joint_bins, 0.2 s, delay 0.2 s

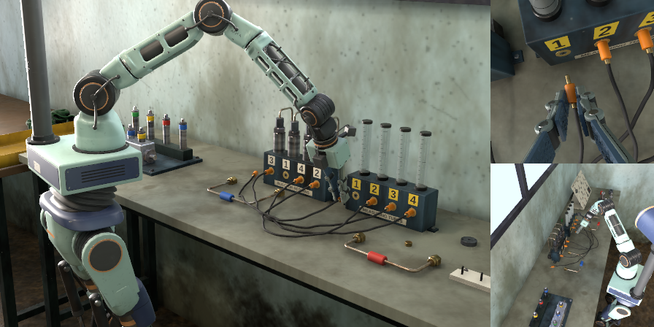R joints 32 52 -15 85 53 40 -92, 569 -358 74, 41 9 -91, 21 -98 0, 13. Torso joints 431. Base. Camera -617 -1612 700, 54 78 -30, 82 -57 1

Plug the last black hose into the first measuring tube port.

127 131 127 124 130 129 129 1 130 128 128 128
